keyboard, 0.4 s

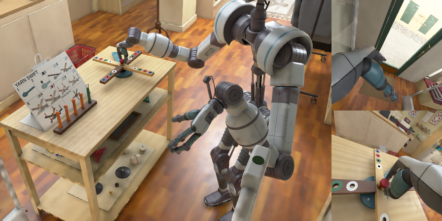R -280 1081 1988, -3 100 3, -60 -4 80, 11, tips 15 36 152, 24 79 154, 8 56 79. L 42 799 913, -82 57 12, 8 -10 99, 119, tips 21 14 152, 30 -130 154, 6 -130 154. Base. Camera 1182, 1 61 80, 100 -1 0

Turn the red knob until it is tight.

R> r1 x11 thumb 4 0 0 index 0 1 1
